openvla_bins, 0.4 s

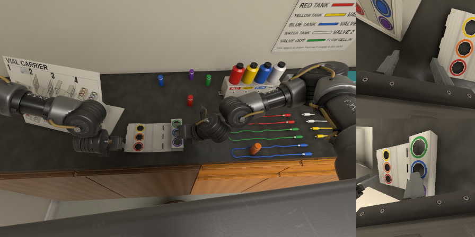R -2 68 669, -57 18 80, 82 9 57, 0. L -274 114 665, -11 24 96, 99 2 11, 70. Base. Head -7 56. Camera 643, 0 -56 -83

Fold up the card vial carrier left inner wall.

128 128 128 128 128 128 0 138 115 109 128 128 128 167 128 128 128 128 128
